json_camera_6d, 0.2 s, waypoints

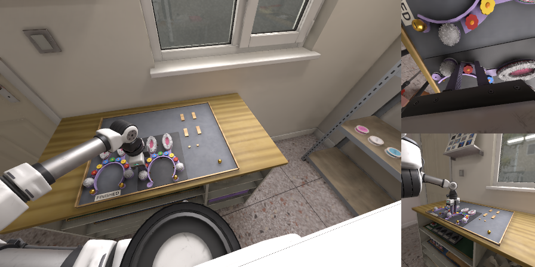R -246 141 629, 0 66 75, -27 -72 63, 29. Base. Camera 596, 0 -66 -75
{"arm": {"position": [-0.246, 0.141, 0.629], "rotation": [-0.962, 0.207, -0.176, -0.272, -0.724, 0.634], "gripper": 0.029}, "base": [0.000, 0.000, 0.000]}

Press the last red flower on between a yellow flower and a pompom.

{"arm": {"position": [-0.246, 0.137, 0.623], "rotation": [-0.962, 0.205, -0.178, -0.272, -0.728, 0.630], "gripper": 0.026}, "base": [0.000, 0.000, 0.000]}
